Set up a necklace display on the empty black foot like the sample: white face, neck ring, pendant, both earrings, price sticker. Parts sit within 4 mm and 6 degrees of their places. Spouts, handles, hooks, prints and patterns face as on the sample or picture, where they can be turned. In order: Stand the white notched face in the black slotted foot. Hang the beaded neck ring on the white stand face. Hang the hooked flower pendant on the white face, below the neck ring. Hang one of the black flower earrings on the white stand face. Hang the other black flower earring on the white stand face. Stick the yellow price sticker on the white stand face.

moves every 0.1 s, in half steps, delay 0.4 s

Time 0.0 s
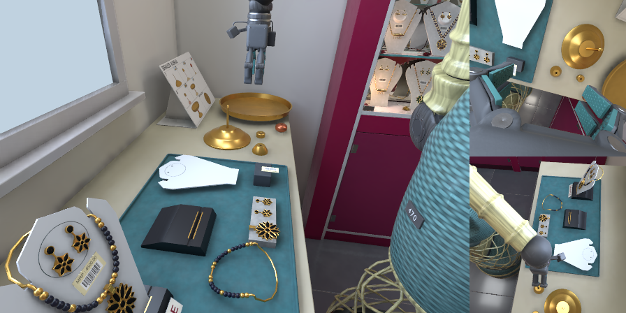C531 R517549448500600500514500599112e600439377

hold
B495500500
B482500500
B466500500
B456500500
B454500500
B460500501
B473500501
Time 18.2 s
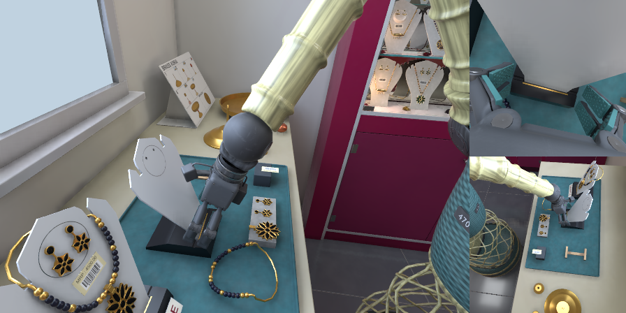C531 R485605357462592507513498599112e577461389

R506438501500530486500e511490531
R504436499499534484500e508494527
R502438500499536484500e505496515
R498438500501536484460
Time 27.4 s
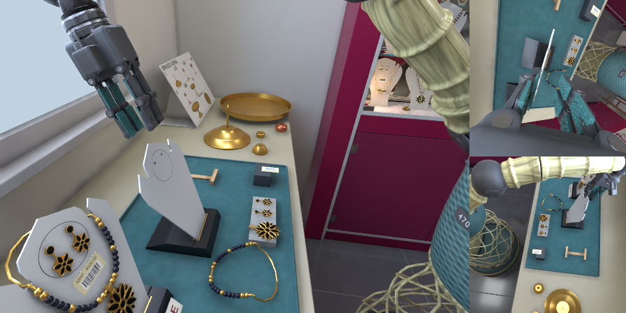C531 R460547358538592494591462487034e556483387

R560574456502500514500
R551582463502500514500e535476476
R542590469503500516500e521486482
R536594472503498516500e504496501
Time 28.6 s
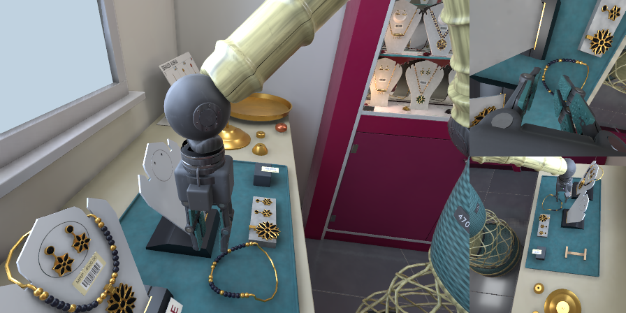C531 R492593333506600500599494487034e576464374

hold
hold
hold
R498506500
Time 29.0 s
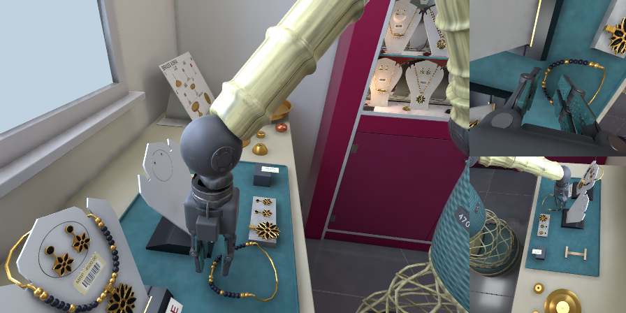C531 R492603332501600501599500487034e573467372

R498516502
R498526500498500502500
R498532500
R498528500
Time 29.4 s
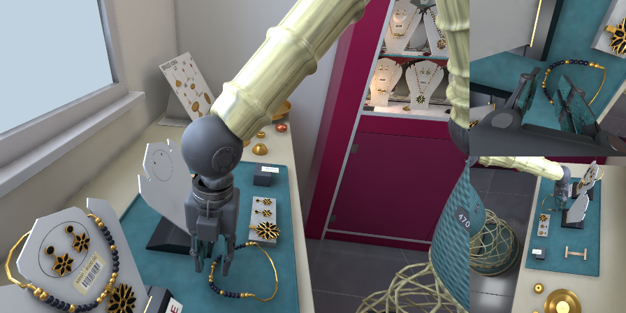C531 R492603332500600501599500487034e573467372

R500522500
R500510500
hold
hold
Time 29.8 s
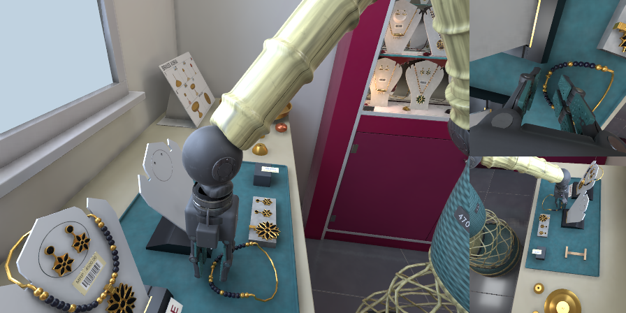C531 R492608332499600500599501487034e571469372

R500500500500500500466
hold
hold
hold
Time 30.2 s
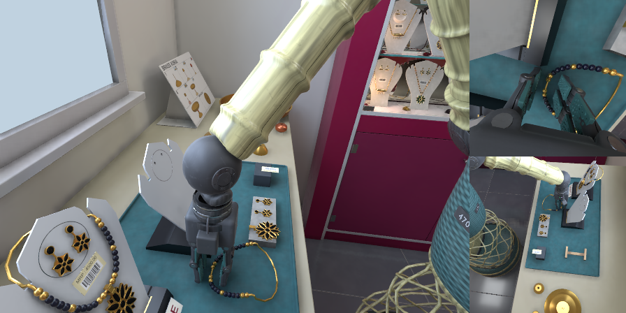C531 R492611332499600500599501487034e570470371

hold
hold
hold
hold
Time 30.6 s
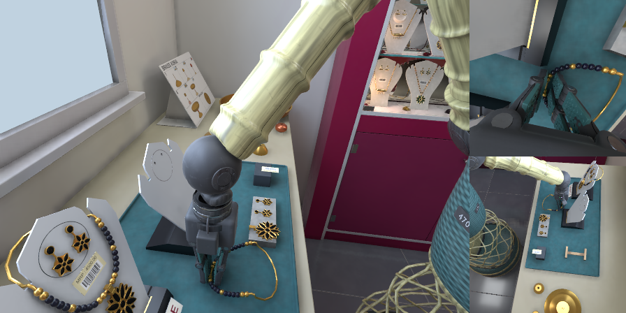C531 R492611332499600500599501487013e570470371

R500488500500498500500
R500478500500494500500
R500466502504486499500
R501460504506478499500e512486514
R500462502508470499500e509488517
R501468504508464499500
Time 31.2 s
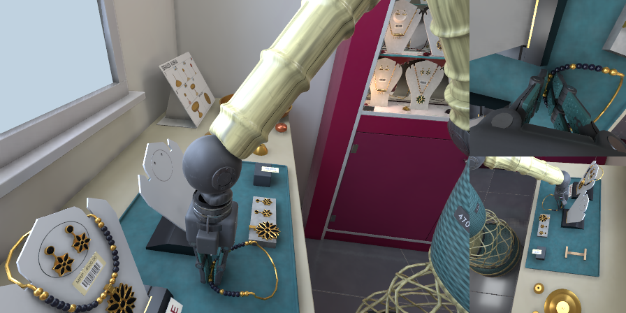C531 R492611332499600500599501487012e570470371

R499472504510464498500
R499474504510464498500
R499476504510462498500
R499476504508462501500
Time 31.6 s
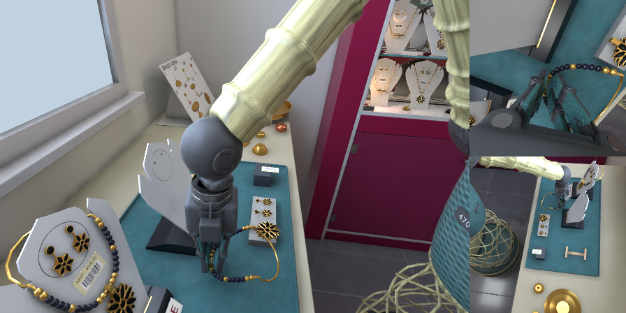C531 R492603333499600504600501503012e573467374

R499476506508464501500
R501474506510464498500
R499474506510464498500e505494515
R497474509510464498500
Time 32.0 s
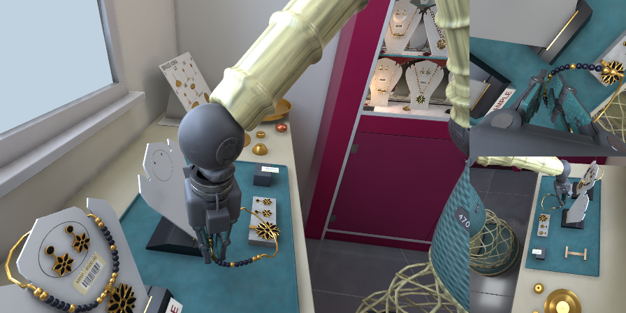C531 R491597334498599511595498531012e574465375

R497476509510462498500
R499476508510462498500
R497476509508464501500
R497474509508464501500
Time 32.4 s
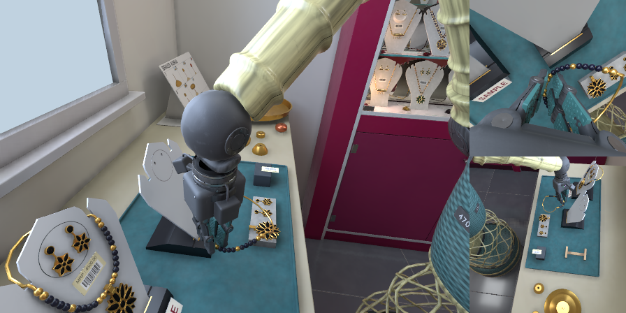C531 R491591335495599517583495556012e576463377

R497476509510464498500e506492521
R497476509510464498500
R496478511510464498500
R498476511508462499500
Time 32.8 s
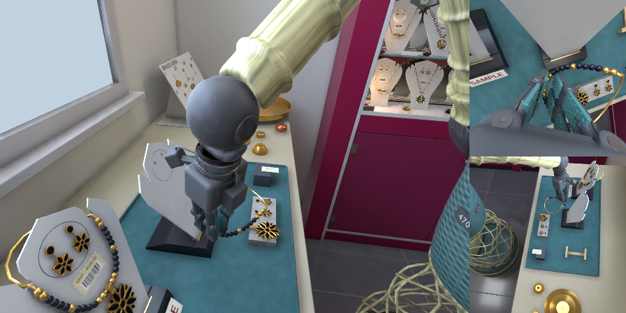C531 R491586337490597521564490576012e578461380

R498476511508462499500
R496476511510464500500
R494476511510464500500e508492525
R494476511510464498500
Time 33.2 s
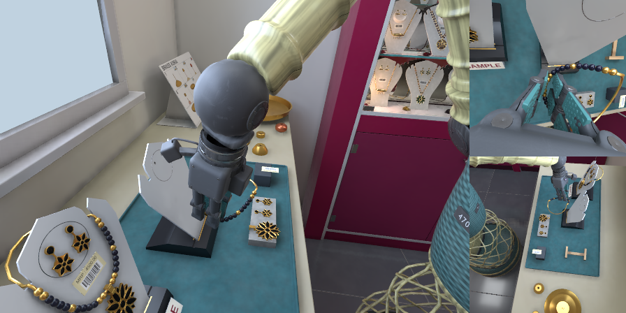C531 R490581339485596525541483590012e579459384

R494480513508464499500
R494480513508462499500
R496478511510462500500
R494478511510464500500e505496534
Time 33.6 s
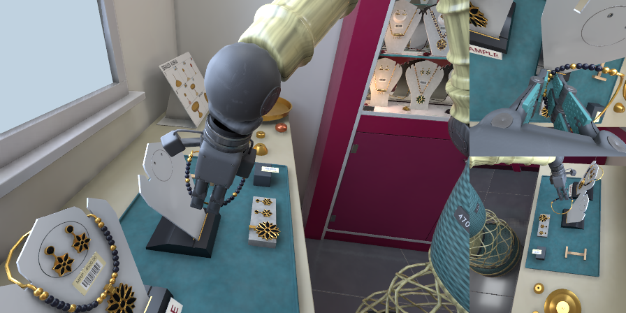C531 R489576342478594526514476596012e582457389

R492478513508464499500
R490480516508464499500
R490480516510462500500
R492482513510462500500
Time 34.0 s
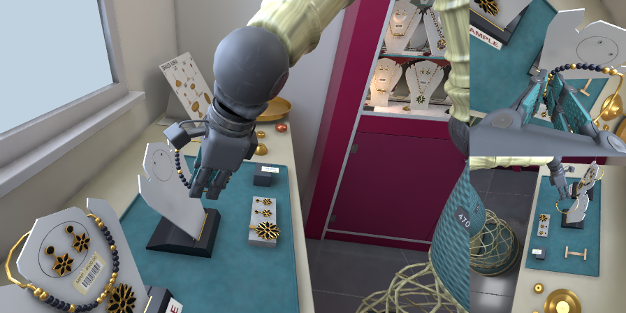C531 R488571345471592526487470594012e583456396

R490482514508464499500
R487484518508464499500e498508547
R487486518510464498500e496510547
R486490516510464500500
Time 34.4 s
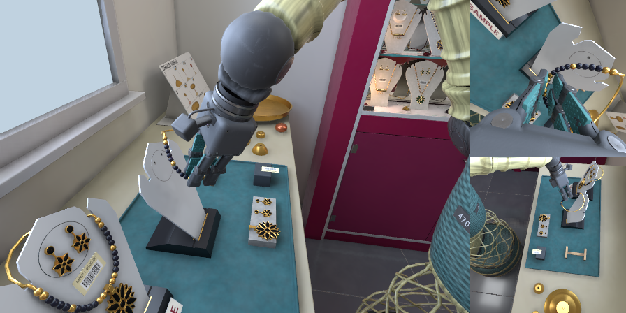C531 R486567348465591523461463585012e584456404

R484492515508462501500
R483494517508462499500
R483502519508464499500
R482508515510464500500e487520543
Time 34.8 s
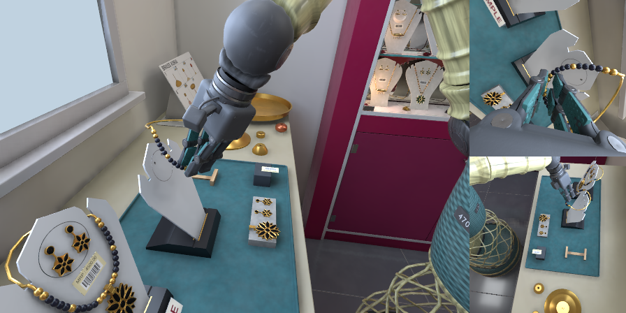C531 R483563351460590519439459568012e584457414

R486514510510464500500
R487518508508464501500
R489530508506468499500
R493540507506474499500
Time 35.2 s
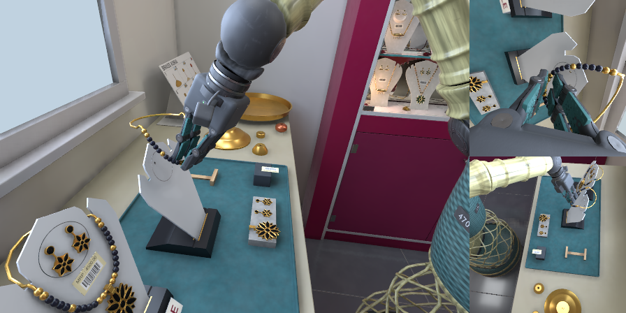C531 R480562355456589513423455545012e583460423

R497542505504486499500
R498534500502494502500
R500516500e492508503
Re495506507
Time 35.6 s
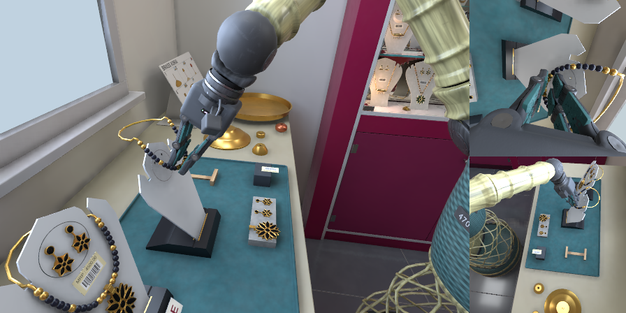C531 R477567357454588507414453521012e579465430

R500500502500500498500
hold
R502500498
hold
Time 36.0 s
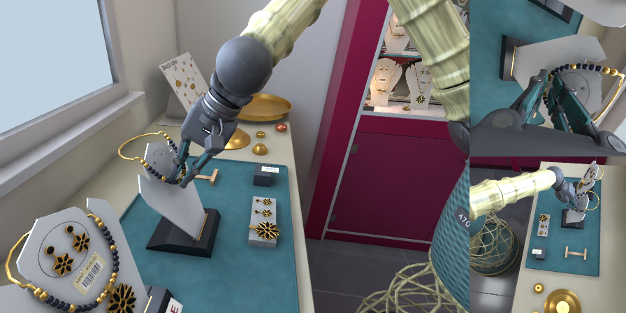C531 R476574358453588506413453513012e577467431

hold
R502506500500500502500
R504514499501500504500
R508524497501500506500
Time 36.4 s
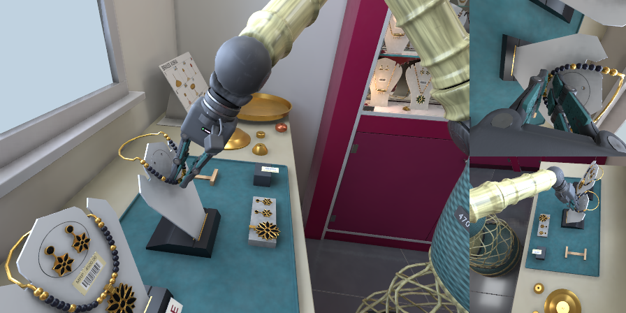C531 R476574358454588505412453513012e576468432

R512532498503500506500
R514532498
R514530498
R510522498
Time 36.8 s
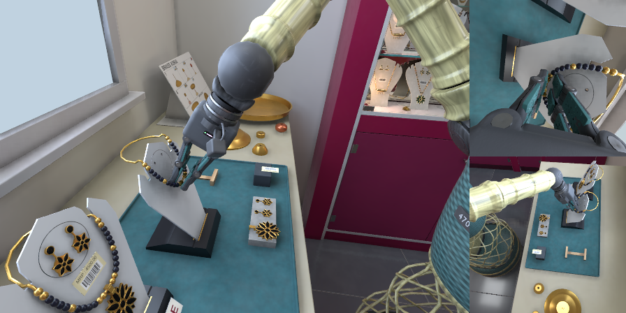C531 R477576358452588506413452513012e576467431

R508514499
hold
R502502500
hold
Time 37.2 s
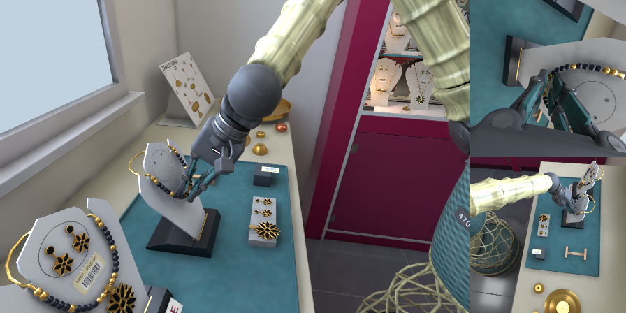C531 R479583357450587507414450513012e576466427

hold
R500498498500500502510
hold
hold
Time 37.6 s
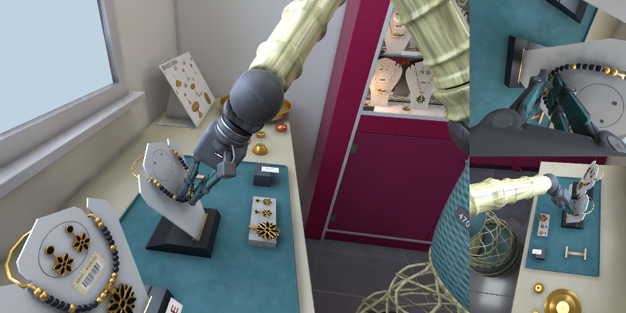C531 R480584357450587507414450513012e576466426

hold
hold
hold
R506492499
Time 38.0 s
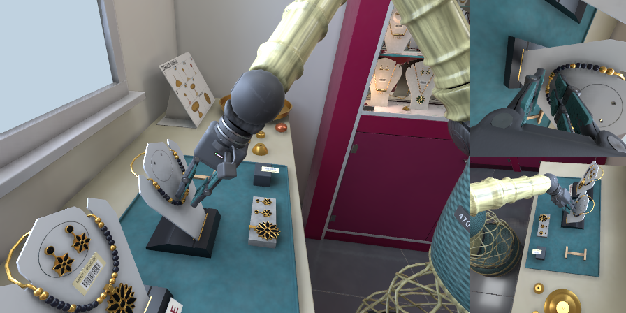C531 R480584357450586507415449512022e576466425

R512484498e510498513
R520472497498506498500e516492514
R524468498495512497500
R530470497493522495500
R534480498492530491500
R536490498490532491500
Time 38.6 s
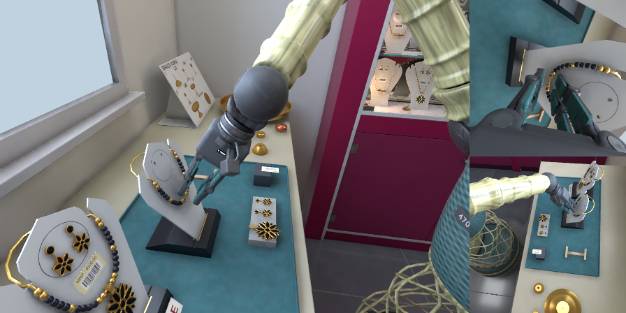C531 R482582357450586507415449513022e577465426

R536498500490534491538
R538502500490534491500e509492492
R538506498490534491500e505494495
R536510500489536492500
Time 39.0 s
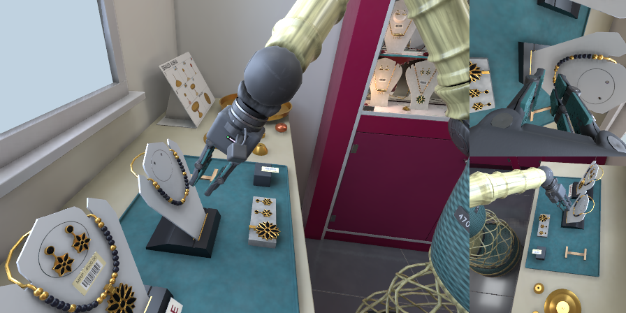C531 R489576357455589510417454531022e582461426

R536512500489536492500
R538514500490534491500
R536516500490534491500
R533518501490534491500e498502500
